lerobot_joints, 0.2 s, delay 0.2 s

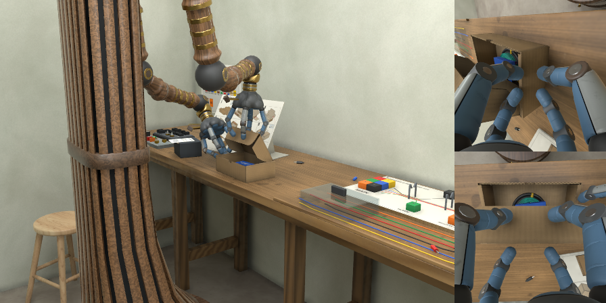R joints -21 11 -17 86 7 -101 -8, 498 66 173, -11 0 -99, 69 72 -7, 80, tips 0 -50 179, 51 -1 179, 0 49 179, -49 0 179. L joints -16 0 39 73 42 -93 -71, 467 201 72, -1 -72 -69, -73 47 -49, 37, tips 0 28 179, 28 0 179, 3 -29 179, -28 0 179. Torso joints 703. Base. Camera -645 -1663 594, 51 83 -23, 85 -52 -1
{"right_j1.pos": -20.5, "right_j2.pos": 11.3, "right_j3.pos": -16.9, "right_j4.pos": 85.6, "right_j5.pos": 7.0, "right_j6.pos": -101.2, "right_j7.pos": -8.1, "right_grip.pos": 41, "right_thumb_x.pos": 0.0, "right_thumb_y.pos": -49.7, "right_thumb_z.pos": 178.9, "right_index_x.pos": 50.8, "right_index_y.pos": -1.3, "right_index_z.pos": 178.9, "right_middle_x.pos": -0.1, "right_middle_y.pos": 49.5, "right_middle_z.pos": 178.8, "right_ring_x.pos": -49.5, "right_ring_y.pos": 0.0, "right_ring_z.pos": 178.9, "left_j1.pos": -16.1, "left_j2.pos": -0.4, "left_j3.pos": 38.7, "left_j4.pos": 72.6, "left_j5.pos": 42.0, "left_j6.pos": -93.4, "left_j7.pos": -71.2, "left_grip.pos": 19, "left_thumb_x.pos": 0.0, "left_thumb_y.pos": 28.4, "left_thumb_z.pos": 179.2, "left_index_x.pos": 28.0, "left_index_y.pos": 0.3, "left_index_z.pos": 179.1, "left_middle_x.pos": 2.5, "left_middle_y.pos": -28.6, "left_middle_z.pos": 178.6, "left_ring_x.pos": -27.8, "left_ring_y.pos": 0.1, "left_ring_z.pos": 178.9, "t1.pos": 703.1, "forward.pos": 0.0, "left.pos": 0.0, "turn_left.pos": 0.0}

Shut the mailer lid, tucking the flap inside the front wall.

{"right_j1.pos": -21.0, "right_j2.pos": 5.9, "right_j3.pos": -18.3, "right_j4.pos": 89.7, "right_j5.pos": 1.6, "right_j6.pos": -94.5, "right_j7.pos": -6.9, "right_grip.pos": 41, "right_thumb_x.pos": 0.0, "right_thumb_y.pos": -49.1, "right_thumb_z.pos": 178.5, "right_index_x.pos": 50.0, "right_index_y.pos": 0.4, "right_index_z.pos": 178.9, "right_middle_x.pos": -0.1, "right_middle_y.pos": 49.5, "right_middle_z.pos": 178.3, "right_ring_x.pos": -49.2, "right_ring_y.pos": 0.0, "right_ring_z.pos": 178.4, "left_j1.pos": -16.3, "left_j2.pos": -0.1, "left_j3.pos": 38.4, "left_j4.pos": 71.8, "left_j5.pos": 40.6, "left_j6.pos": -92.9, "left_j7.pos": -70.5, "left_grip.pos": 11, "left_thumb_x.pos": 0.0, "left_thumb_y.pos": 28.7, "left_thumb_z.pos": 179.1, "left_index_x.pos": 28.1, "left_index_y.pos": 0.5, "left_index_z.pos": 179.2, "left_middle_x.pos": -13.9, "left_middle_y.pos": -22.7, "left_middle_z.pos": 176.6, "left_ring_x.pos": -28.0, "left_ring_y.pos": 0.0, "left_ring_z.pos": 179.0, "t1.pos": 702.2, "forward.pos": 0.1, "left.pos": -0.1, "turn_left.pos": 0.0}
